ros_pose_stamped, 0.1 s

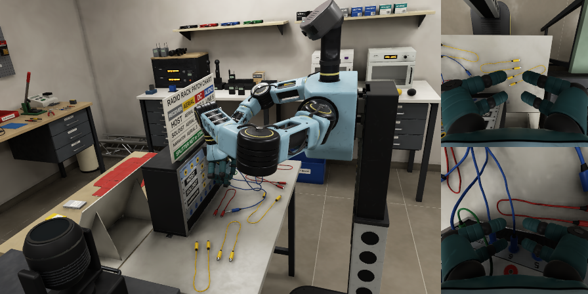R 484 -86 883, 5 -31 -95, -4 95 -31, 21, tips 19 -18 109, 19 19 109, -19 18 109, -19 -18 109. L 333 276 1107, -20 0 -98, -1 100 0, 20, tips 19 18 109, 19 -18 109, -19 -18 109, -19 18 109. Base. Camera -21 1137 1607, 36 -85 -38, -93 -36 -8
right_pose: {position: {x: 0.4845, y: -0.0864, z: 0.8832}, orientation: {x: -0.024, y: 0.987, z: -0.159, w: 0.023}}
right_gripper: {position: 0.0206}
right_thumb: {thumb_x: 0.0186, thumb_y: -0.0182, thumb_z: 0.1089}
right_index: {index_x: 0.0186, index_y: 0.0186, index_z: 0.1092}
right_middle: {middle_x: -0.0186, middle_y: 0.0184, middle_z: 0.1092}
right_ring: {ring_x: -0.0186, ring_y: -0.0184, ring_z: 0.1091}
left_pose: {position: {x: 0.3326, y: 0.2761, z: 1.1068}, orientation: {x: 0.004, y: -0.995, z: 0.000, w: 0.100}}
left_gripper: {position: 0.0196}
left_thumb: {thumb_x: 0.0186, thumb_y: 0.0179, thumb_z: 0.1092}
left_index: {index_x: 0.0186, index_y: -0.0180, index_z: 0.1091}
left_middle: {middle_x: -0.0186, middle_y: -0.0179, middle_z: 0.1091}
left_ring: {ring_x: -0.0186, ring_y: 0.0179, ring_z: 0.1091}
base: {forward: 0.0000, left: 0.0000, turn_left: 0.000}

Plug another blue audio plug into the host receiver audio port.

right_pose: {position: {x: 0.4851, y: -0.0860, z: 0.8833}, orientation: {x: -0.023, y: 0.987, z: -0.160, w: 0.020}}
right_gripper: {position: 0.0210}
right_thumb: {thumb_x: 0.0186, thumb_y: -0.0184, thumb_z: 0.1090}
right_index: {index_x: 0.0186, index_y: 0.0185, index_z: 0.1093}
right_middle: {middle_x: -0.0186, middle_y: 0.0182, middle_z: 0.1091}
right_ring: {ring_x: -0.0186, ring_y: -0.0183, ring_z: 0.1091}
left_pose: {position: {x: 0.3329, y: 0.2766, z: 1.1065}, orientation: {x: 0.004, y: -0.995, z: 0.000, w: 0.100}}
left_gripper: {position: 0.0201}
left_thumb: {thumb_x: 0.0186, thumb_y: 0.0184, thumb_z: 0.1090}
left_index: {index_x: 0.0186, index_y: -0.0187, index_z: 0.1090}
left_middle: {middle_x: -0.0186, middle_y: -0.0187, middle_z: 0.1091}
left_ring: {ring_x: -0.0186, ring_y: 0.0187, ring_z: 0.1091}
